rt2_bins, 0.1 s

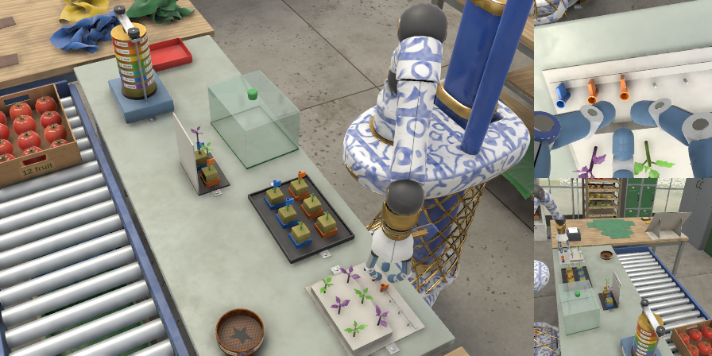R 337 352 74, -1 -1 -100, 62 79 -1, 15, tips 0 -16 146, 14 8 146, -14 8 147. Base. Camera 909 907 1105, -32 -64 -70, -90 44 0

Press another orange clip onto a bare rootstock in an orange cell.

0 128 128 128 128 128 128 227 128 128 128 128 128 128 128 128 128 128 128 128
